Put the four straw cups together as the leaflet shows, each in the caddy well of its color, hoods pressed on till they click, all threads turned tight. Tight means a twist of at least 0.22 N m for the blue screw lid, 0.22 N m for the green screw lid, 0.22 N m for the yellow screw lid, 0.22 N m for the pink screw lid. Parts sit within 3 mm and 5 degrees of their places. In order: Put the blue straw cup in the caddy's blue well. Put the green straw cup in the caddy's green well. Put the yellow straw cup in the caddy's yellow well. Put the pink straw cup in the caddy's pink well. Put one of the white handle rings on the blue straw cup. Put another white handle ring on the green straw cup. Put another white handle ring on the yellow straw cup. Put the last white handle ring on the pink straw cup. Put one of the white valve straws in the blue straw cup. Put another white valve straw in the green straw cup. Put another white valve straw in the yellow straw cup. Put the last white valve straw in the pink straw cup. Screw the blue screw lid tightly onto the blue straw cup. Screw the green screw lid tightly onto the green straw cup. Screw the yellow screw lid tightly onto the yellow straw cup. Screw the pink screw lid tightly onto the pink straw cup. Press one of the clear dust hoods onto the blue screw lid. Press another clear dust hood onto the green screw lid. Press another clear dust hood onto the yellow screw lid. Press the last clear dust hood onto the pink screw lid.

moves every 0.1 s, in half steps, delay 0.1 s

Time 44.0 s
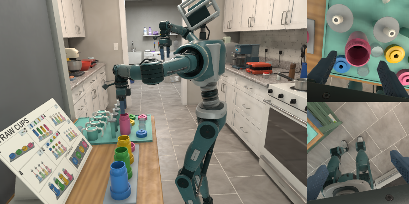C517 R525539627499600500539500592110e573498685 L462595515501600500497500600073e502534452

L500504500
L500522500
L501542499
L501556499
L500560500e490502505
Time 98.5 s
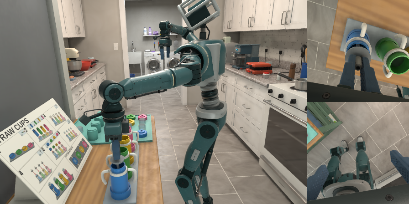C517 R525539627499600500539500592110e573498685 L471592398499600501490499600011e535533437

L500502500
L500510500e499508501
L500518500
L499520499
L499518499
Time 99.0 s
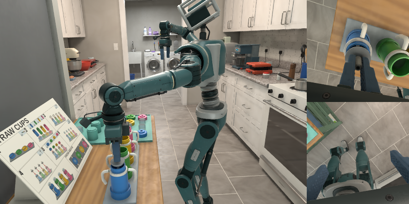C517 R525540627499600500539500592110e573498685 L471594398499600501490499600011e535534437

L500514500
L499510501
hold
hold
L500500500
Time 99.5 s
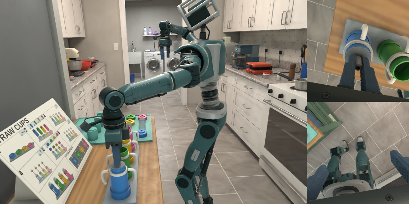C517 R525539627499600500539500592110e573498685 L470598398499600501490499600011e534534437

hold
L500500500500500500519
hold
hold
hold
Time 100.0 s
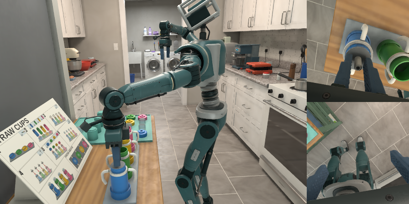C517 R525539627499600500539500592110e573498685 L470598398499600501490499600026e534534437

hold
hold
L500470503
L499442510
L493434537
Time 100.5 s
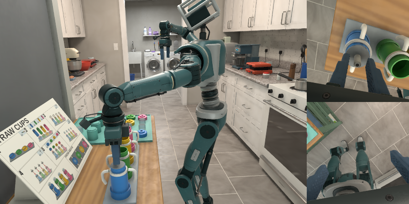C517 R525540627499600500539500592110e573498685 L470595398499600501490499600030e535534437

L489442566e522498496
L483462587e522502496
L481484599e515502498
L480498603e507500498
L481502604e497500500
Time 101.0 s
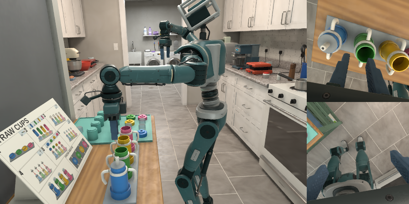C517 R525539627499600500539500592110e573498685 L467583419499600500491500600030e540533437

L480504606501500499500e492500500
L480506606e483500501
L478506604e476500503
L480504603e469500504
L480504603e462500506
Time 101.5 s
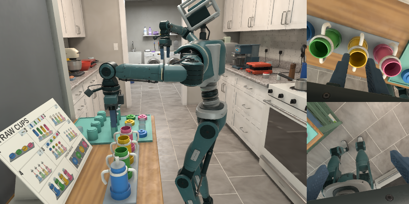C517 R525539627499600500539500592110e573498685 L462584447500600500491500600030e537533437

L478504604e457500509
L480504606e451498512
L480504606e446498515
L478504604
L480504603
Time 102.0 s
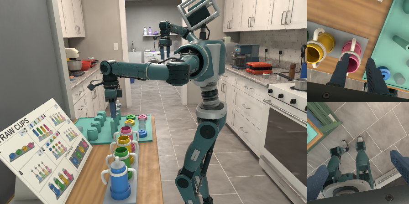C517 R525539627499600500539500592110e573498685 L457585472500600501491499600030e525533440

L480504603
L481504604
L481504604
L480504603
Re501500501 L478506604e428496553
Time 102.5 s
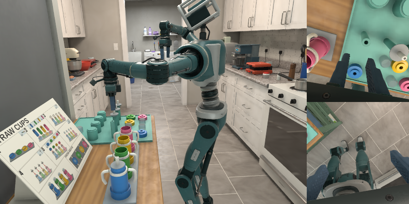C517 R525540627499600500539500592110e573498685 L452586503501600501491500600030e507533448

L481508601e432494557
L484512586
L490518561
L494514530
L498506509
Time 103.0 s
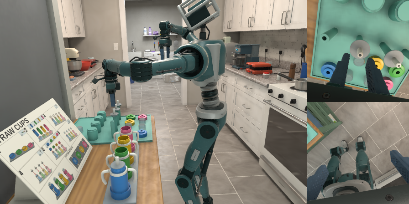C517 R525540627499600500539500592110e573498685 L448589524501600500491500600030e491533462

L499500501
hold
L500502500
L500514500
L501528499
